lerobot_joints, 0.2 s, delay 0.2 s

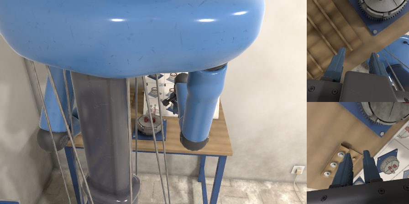R joints -26 4 101 1 -91 49, 468 -20 117, 22 12 -97, 36 91 20, 23. L joints 0 -37 138 0 -80 -29, 285 215 144, 34 0 -94, -45 -88 -17, 50. Torso joints 830. Base. Camera -590 -348 920, 76 33 -56, 41 -91 1
{"right_j1.pos": -26.3, "right_j2.pos": 4.1, "right_j3.pos": 101.3, "right_j4.pos": 0.7, "right_j5.pos": -90.8, "right_j6.pos": 48.6, "right_grip.pos": 25, "left_j1.pos": -0.3, "left_j2.pos": -37.2, "left_j3.pos": 137.6, "left_j4.pos": -0.1, "left_j5.pos": -80.4, "left_j6.pos": -28.6, "left_grip.pos": 53, "t1.pos": 830.2, "forward.pos": 0.0, "left.pos": 0.0, "turn_left.pos": 0.0}

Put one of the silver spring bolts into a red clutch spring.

{"right_j1.pos": -20.3, "right_j2.pos": 10.6, "right_j3.pos": 88.4, "right_j4.pos": 0.1, "right_j5.pos": -96.8, "right_j6.pos": 5.5, "right_grip.pos": 25, "left_j1.pos": -0.3, "left_j2.pos": -37.2, "left_j3.pos": 137.6, "left_j4.pos": -0.1, "left_j5.pos": -80.4, "left_j6.pos": -28.6, "left_grip.pos": 53, "t1.pos": 830.1, "forward.pos": 0.0, "left.pos": 0.1, "turn_left.pos": 0.0}
